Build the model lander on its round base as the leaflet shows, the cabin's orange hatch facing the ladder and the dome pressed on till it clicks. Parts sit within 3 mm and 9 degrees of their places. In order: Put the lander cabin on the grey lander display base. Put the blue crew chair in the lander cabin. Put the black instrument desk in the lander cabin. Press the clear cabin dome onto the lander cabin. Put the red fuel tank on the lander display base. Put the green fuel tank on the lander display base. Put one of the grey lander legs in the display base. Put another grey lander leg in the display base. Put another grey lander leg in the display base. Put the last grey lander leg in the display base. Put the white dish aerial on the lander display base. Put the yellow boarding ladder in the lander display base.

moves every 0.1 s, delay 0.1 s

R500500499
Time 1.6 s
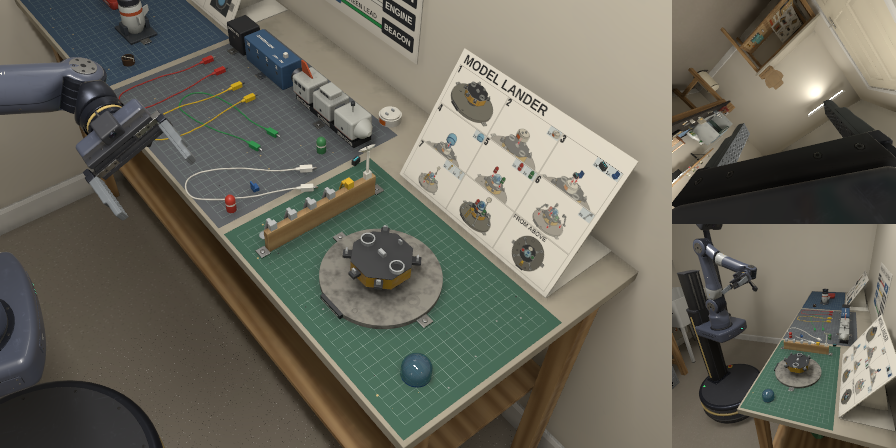C547 R437673424562514423575460553110e338629426

B503500501
B511498502
B523497504
B535495506
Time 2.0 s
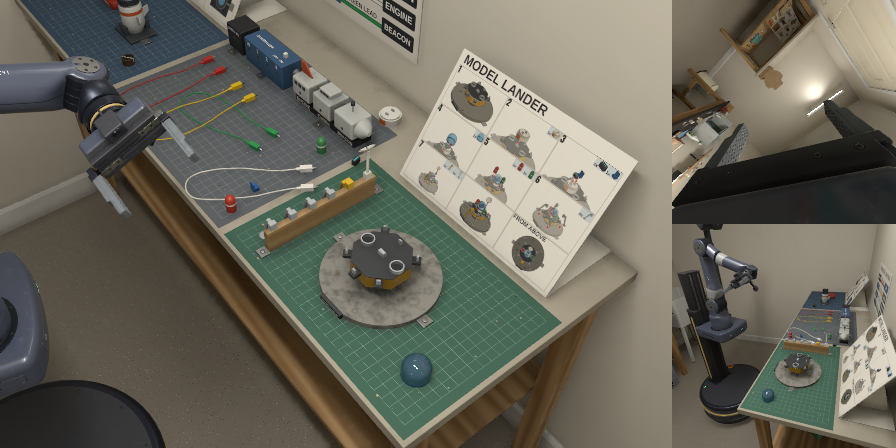C547 R441672426562514423575460553110e343629427

R503501501 B543494508
B552493510
B558493510
B564492511
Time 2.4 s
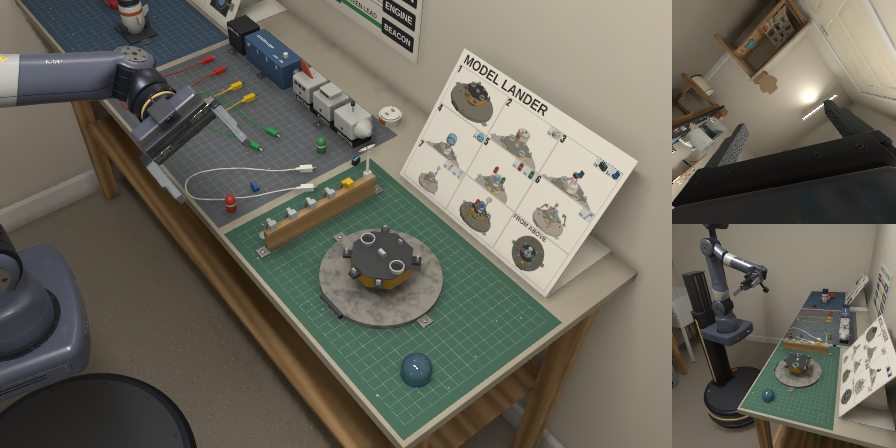C547 R461673436564514425573460555110e363629434

B566492512
B566492513
B565492512
B560492511
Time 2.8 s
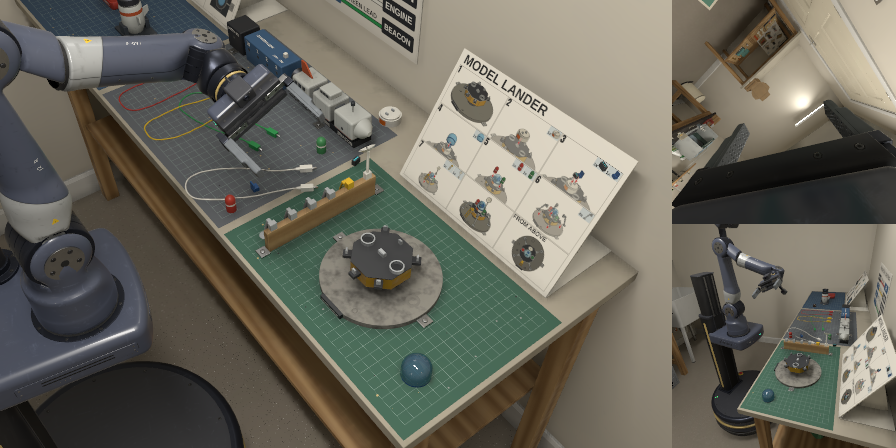C547 R488673450567514427571460558110e390629445

B554493510
B547494509
B538495507
B528496505
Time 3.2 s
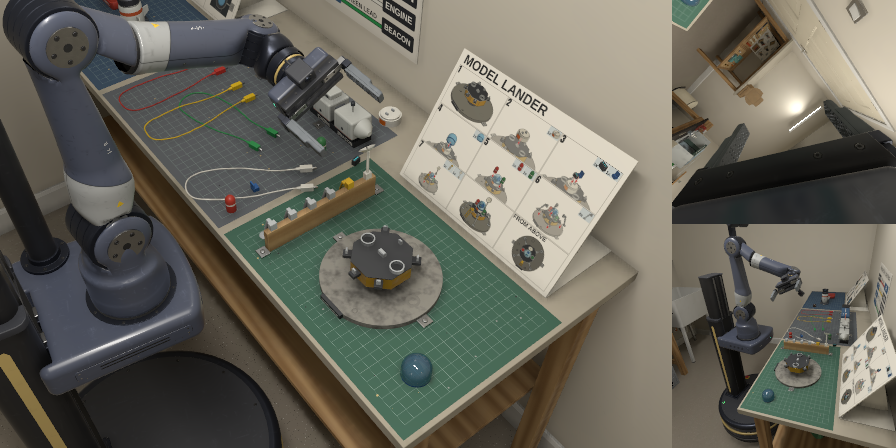C547 R507673461569514429570460559110e409629453

B516498503
hold
hold
hold
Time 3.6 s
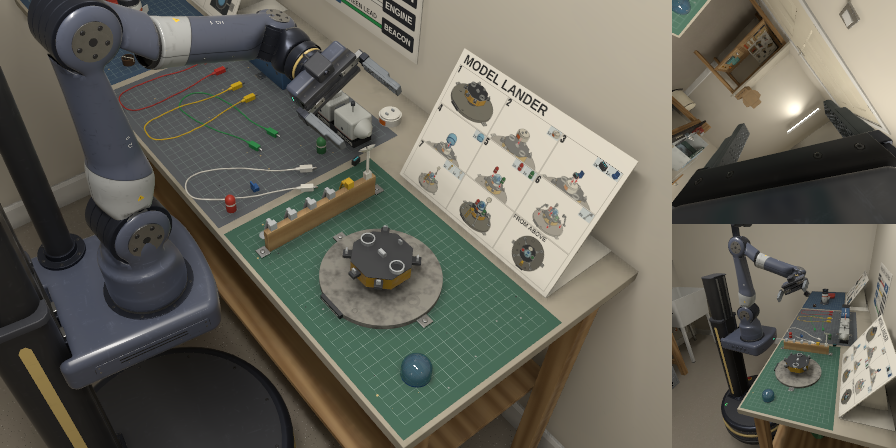C547 R510673463569514429570460560110e412629454

hold
hold
hold
R502505511505500502466
R506512524511500504500
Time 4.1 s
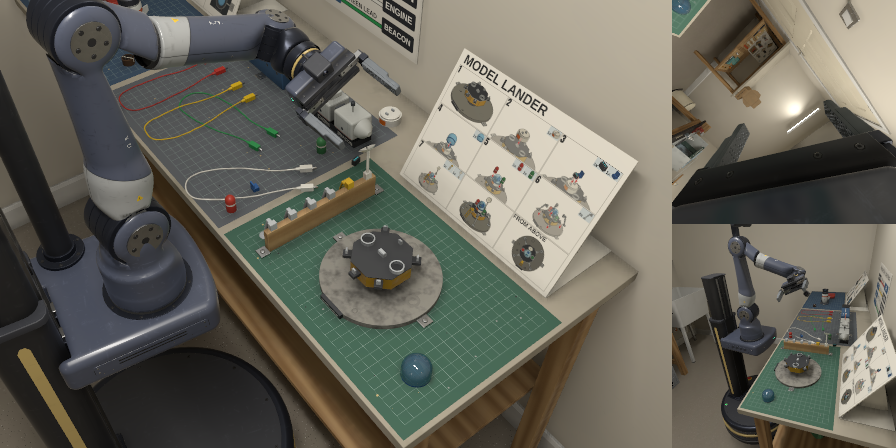C547 R511673463569515429570460560109e413629455

R509519538516499506500
R511524548521499508500
R512525555524500510500
R513525559525501511500
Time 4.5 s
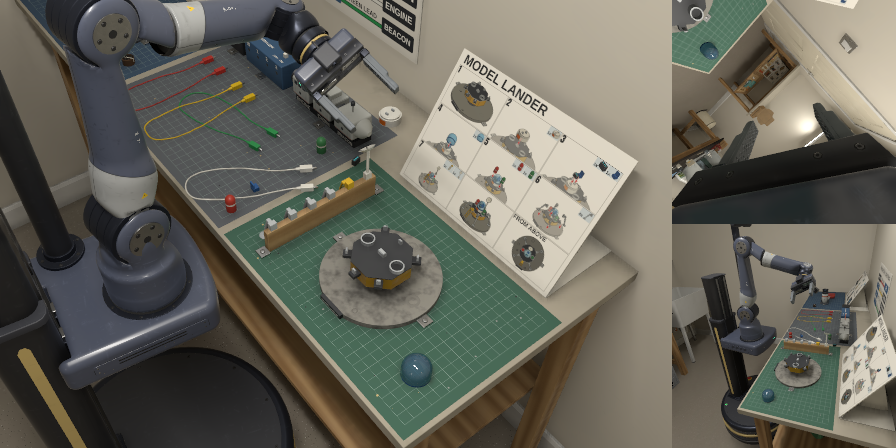C547 R514682482566540437574454548076e421630463

R512522560525501510500
R512518561526501510500
R512514563527502512500
R512510562526502512500
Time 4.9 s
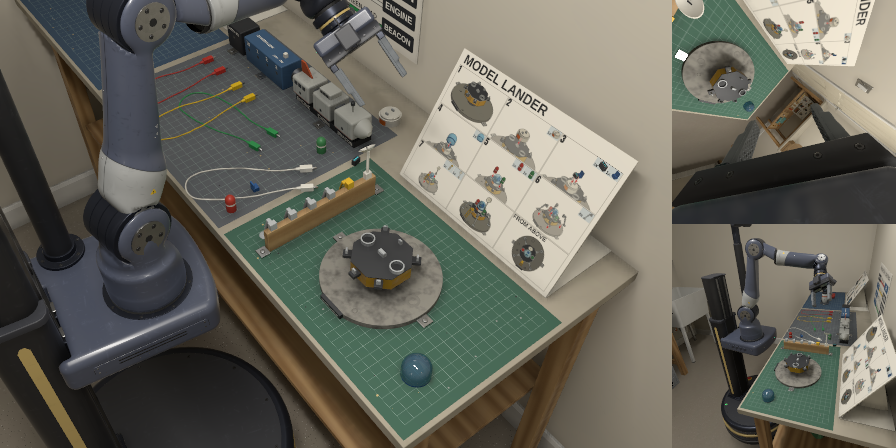C547 R518691508555571457583453529076e431634475

R513507563526503512500
R512504564526503513500
R512503565526503514500
R511502564526504514500
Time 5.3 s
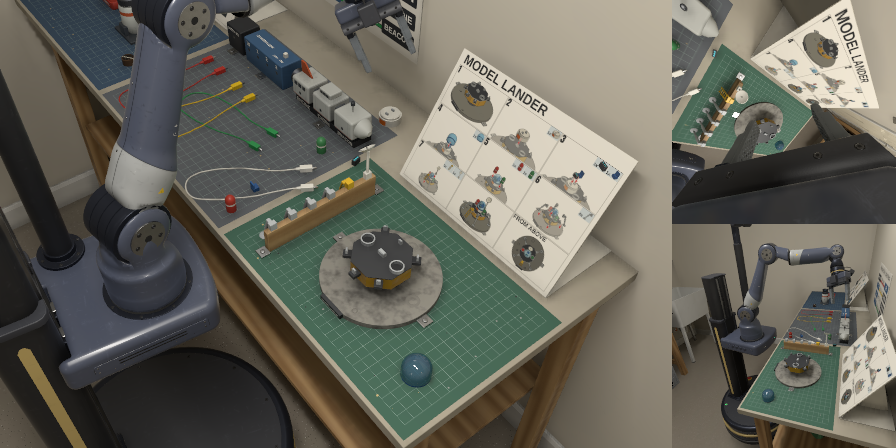C547 R523694540534593489594466507076e444642486

R512503565526504515500
R511505561524504514500
R510517558522504514500
R509529551520503513500
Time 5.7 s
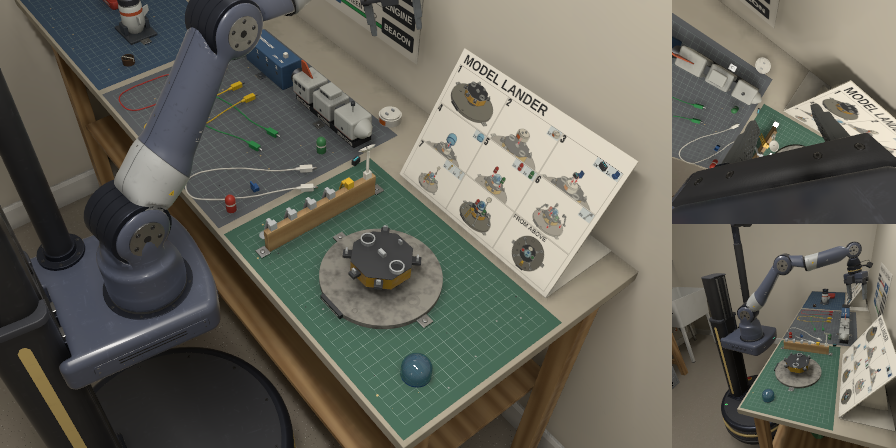C547 R526696565515597517599486494076e460659499

R507543535514502509500
R504552520509502505500
R502558508
R501560500
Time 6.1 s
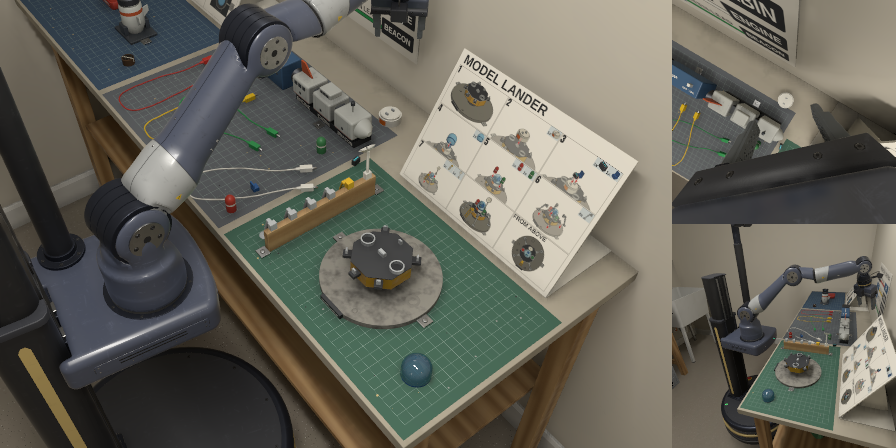C547 R528716579504594533599500490076e464666502

R500561497501500500500
R500559497
R500558499
R499554500
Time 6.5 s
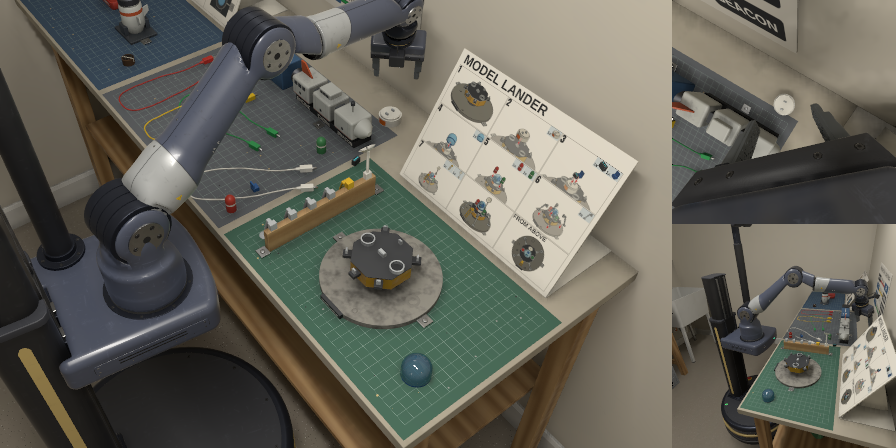C547 R528742579503594534599500490076e467669504

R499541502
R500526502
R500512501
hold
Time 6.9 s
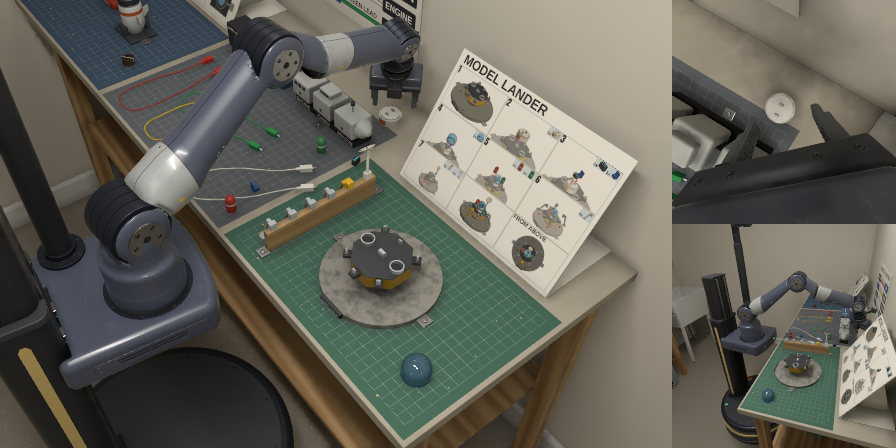C547 R528759580503594534599500490076e469675506

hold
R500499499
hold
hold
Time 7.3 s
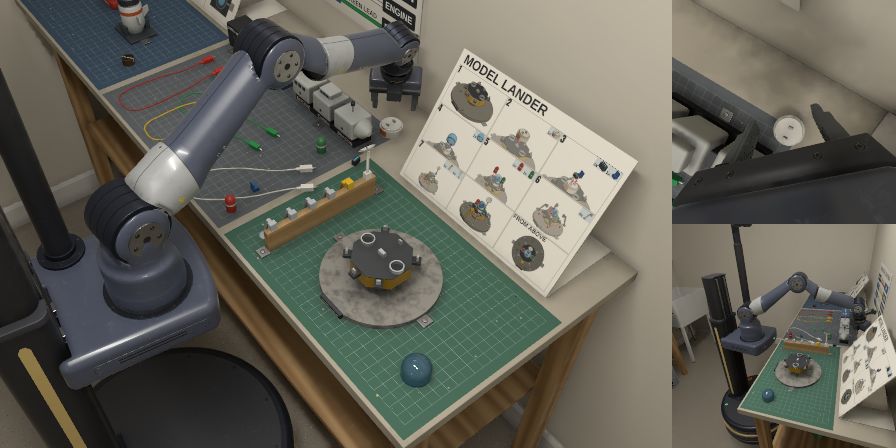C547 R528759580503594534599500490076e469675506

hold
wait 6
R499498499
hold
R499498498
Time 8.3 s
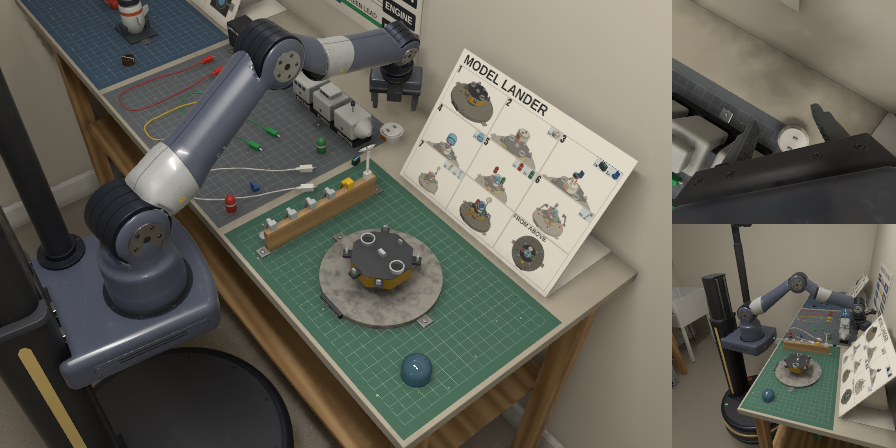C547 R528759580504594534599500490076e468674506

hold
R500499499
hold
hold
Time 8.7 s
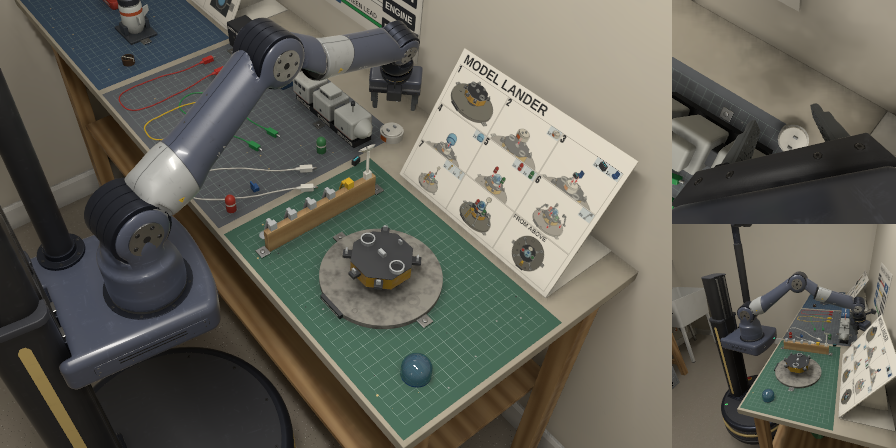C547 R528759580504594534599500490076e468674506

hold
hold
R499493498499495498500
R499487497497490495500
R498483495495483493500
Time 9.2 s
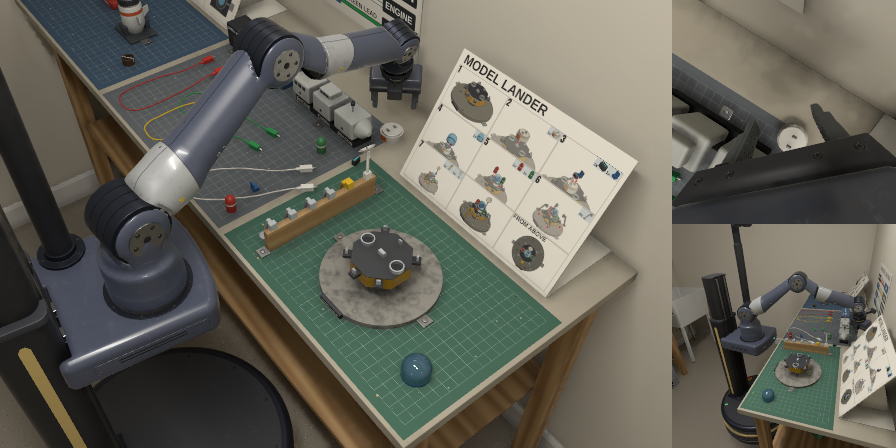C547 R528756580504594533600496497076e468673506

R498483494493478491500
R498487493492475491500
R498492493492472490500
R498497493492472491500
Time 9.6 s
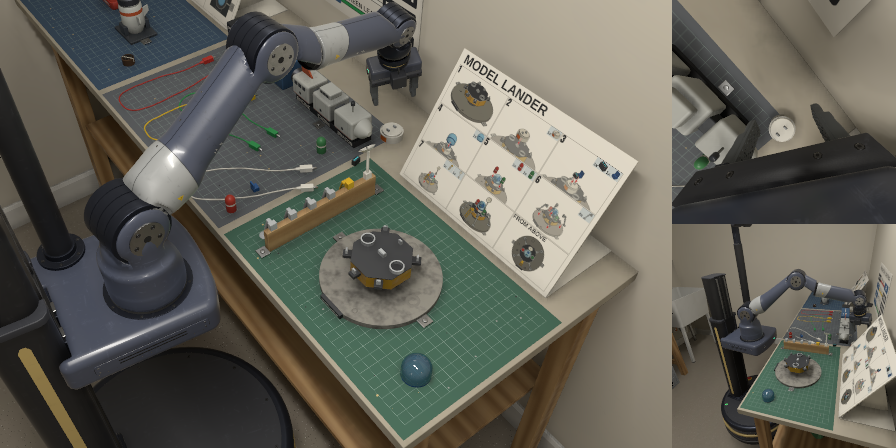C547 R528751577507597525593484534076e466671506

R498499493491472491500
R498500493491473492500
R498500493490472493500
R498502492490472494500
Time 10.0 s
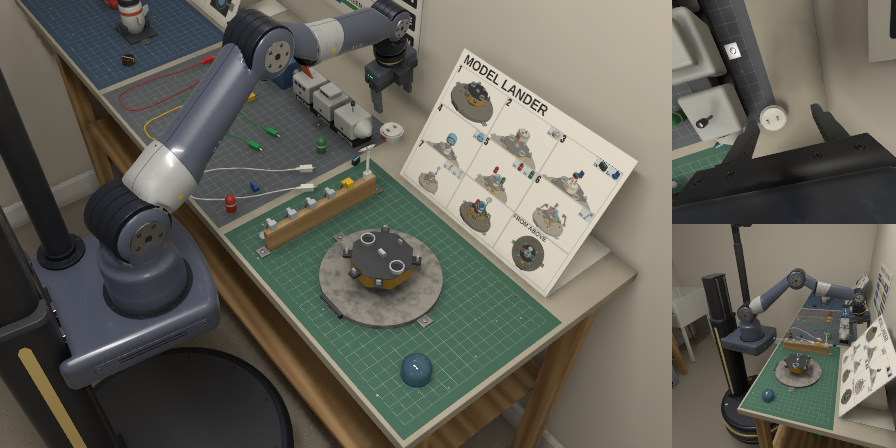C547 R527751575511598515568482571076e464671507

R498505493490472494500
R498508493490472495500
R497511493490472496500
R498511493491474497500
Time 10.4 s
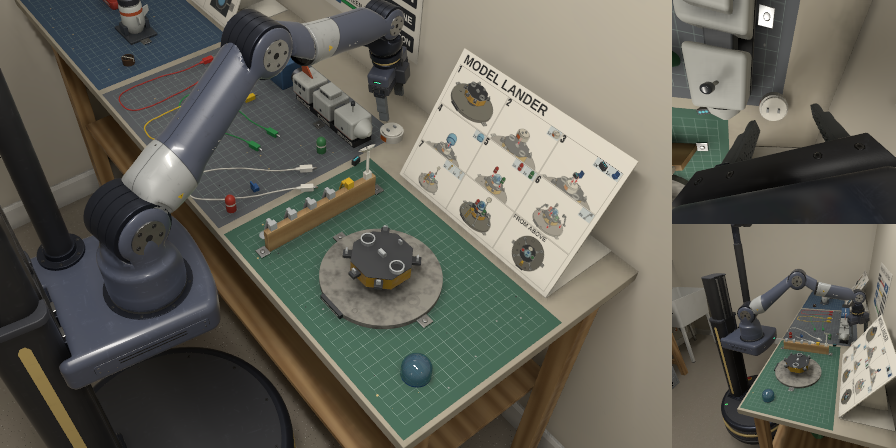C547 R526755572515599505531490595076e463672509

R498509494492477497500
R499507495493483498500
R499504496495490499500
R499502498498495500500
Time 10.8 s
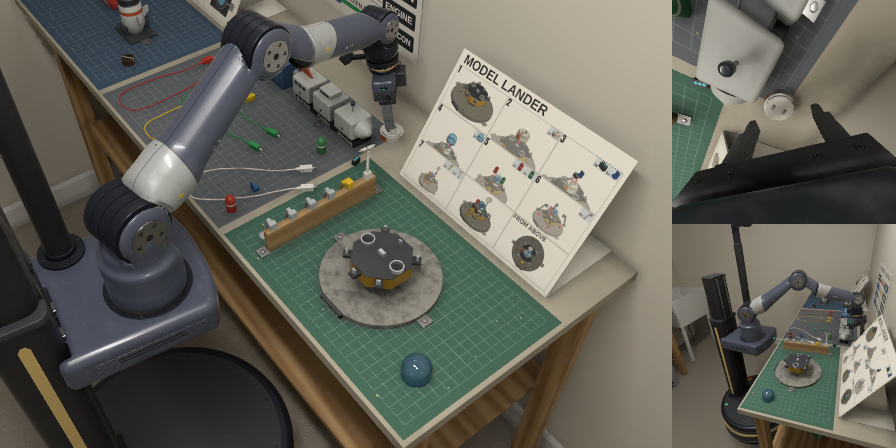C547 R526758570517599499504500600076e463674511

hold
hold
hold
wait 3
R500507497500505499500
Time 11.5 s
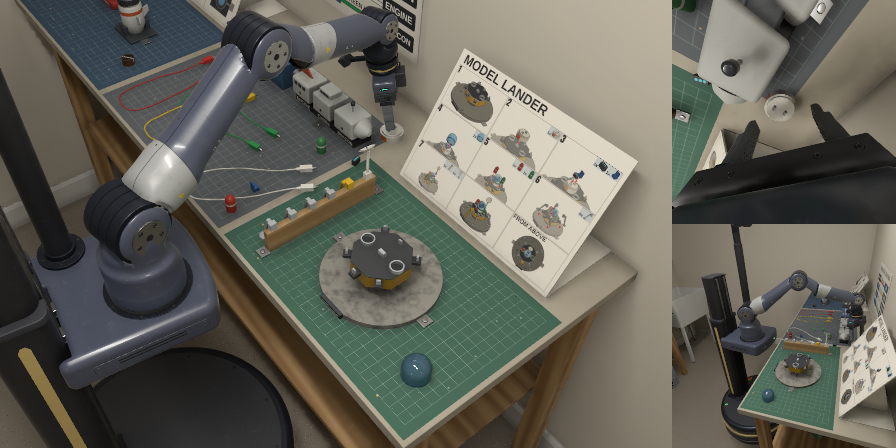C547 R526758570517599499503500600076e463674511

R501515495500509499500
R502520495500509500500
R503520496500507500500
R502518497500504500500
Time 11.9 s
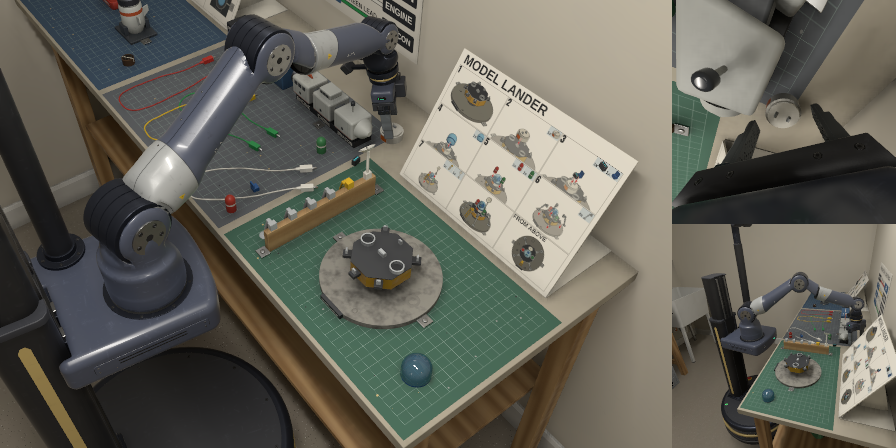C547 R527767569517598497515500599076e465677512

R502514498
R501508498
hold
hold
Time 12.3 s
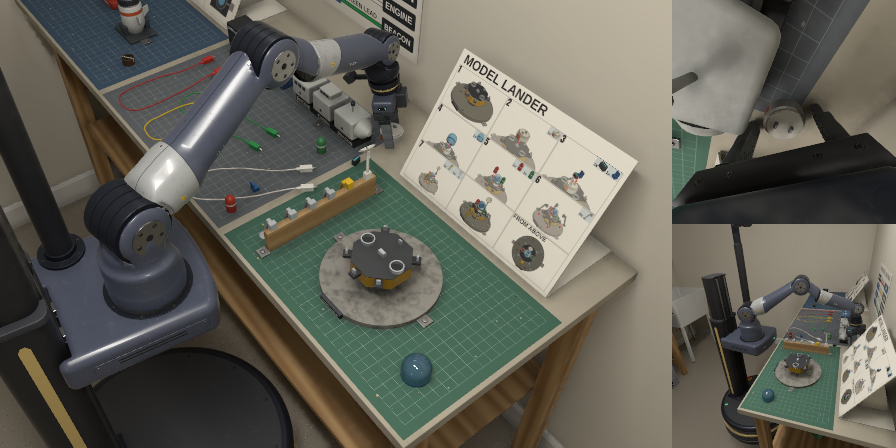C547 R528771569517598497516500599076e466680513

R500499499500501500460
R500499499500501500460
R500499499500500500460
R499499499501499499460
R499499499501500499460
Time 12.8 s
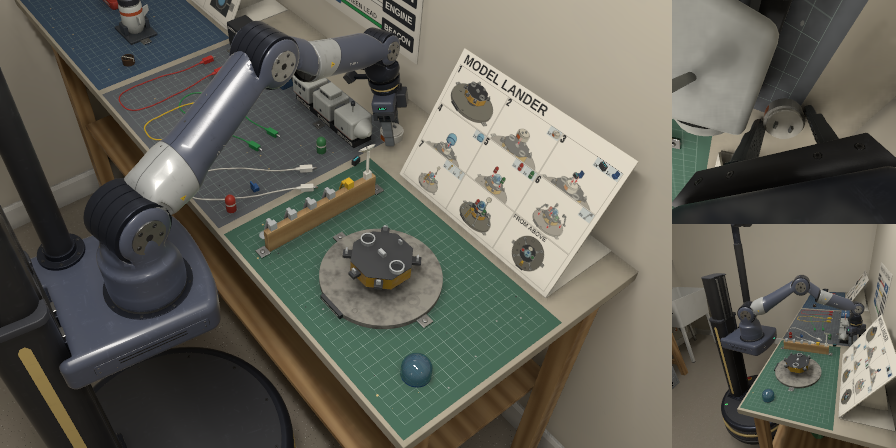C547 R528771569517598497517500599053e466679513

R499499499500500500490
R500499499500500500490
R500499499500500500490
hold
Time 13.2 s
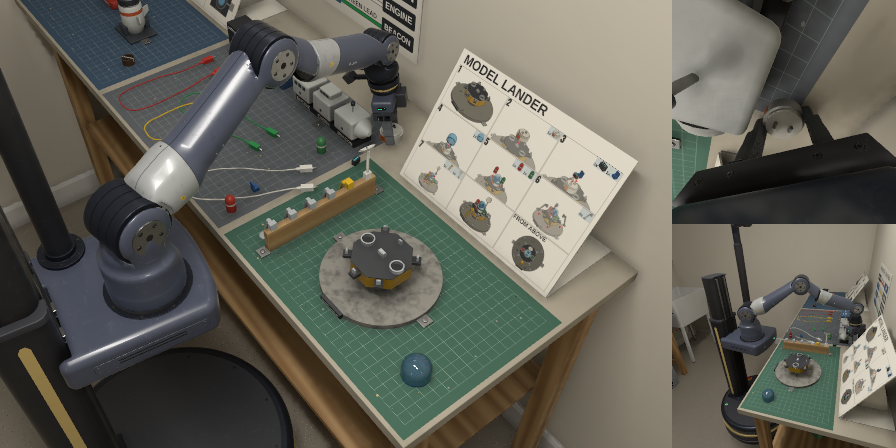C547 R528771569518598497517500599052e465679513

hold
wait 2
R500487497
R499474494
R497463481
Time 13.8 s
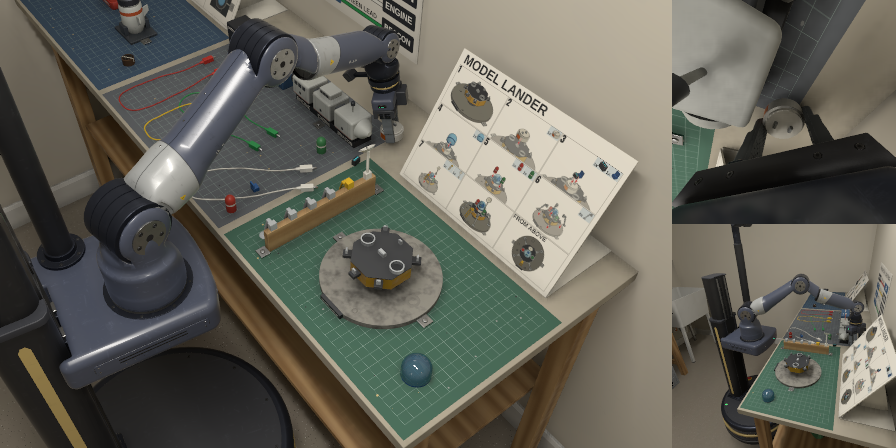C547 R528766568518598497517500599052e465676511

R496459468
R496457459
R495457455
R494459453
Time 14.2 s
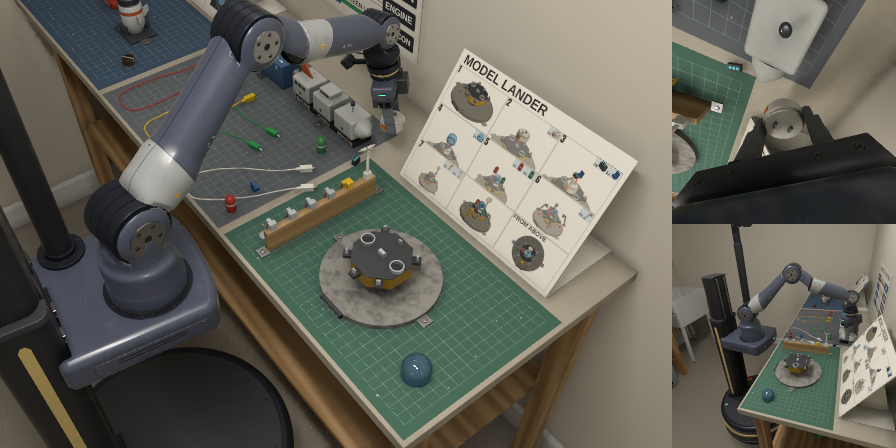C547 R526748552518598497517499599052e459659499

R494461453499501501500
R494465450
R494471446
R493479442
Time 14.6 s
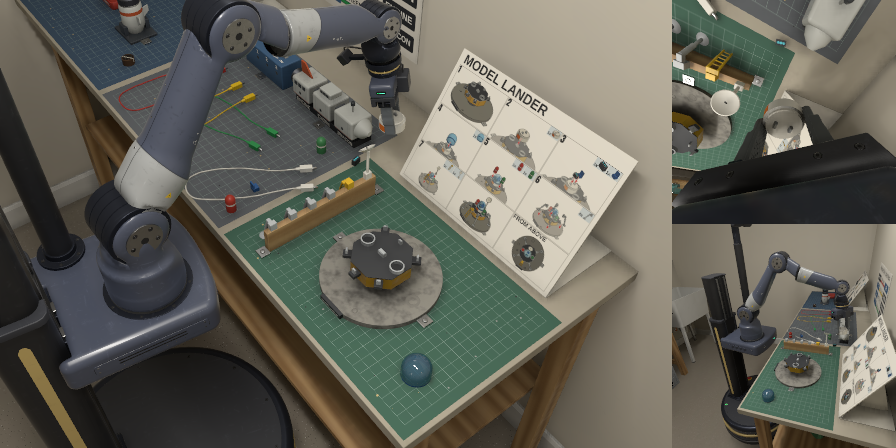C547 R525733530517598497518500598052e452645484

R493486440500501500500
R493496440
R493503439
R493508440
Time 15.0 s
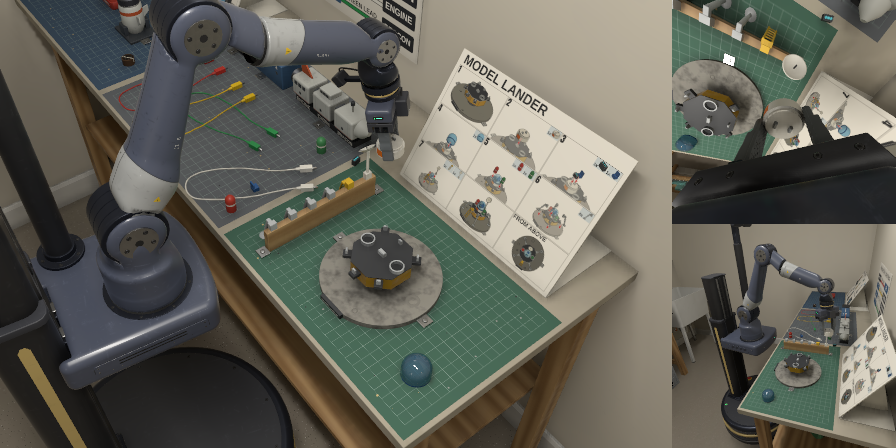C547 R522731504517598497518500598052e445637470

R493512440499501500500
R493515440
R493517442
R494519446
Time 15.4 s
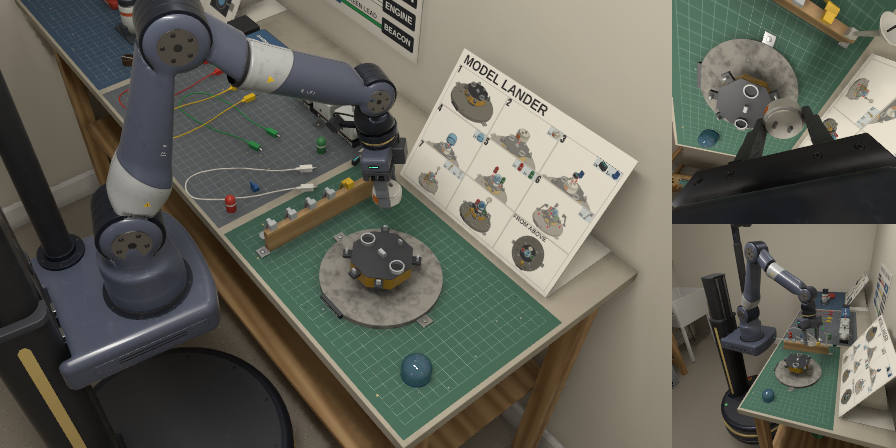C547 R520737478517598497519500598052e442635461

R495521452
R496522469
R498520486
R499512496
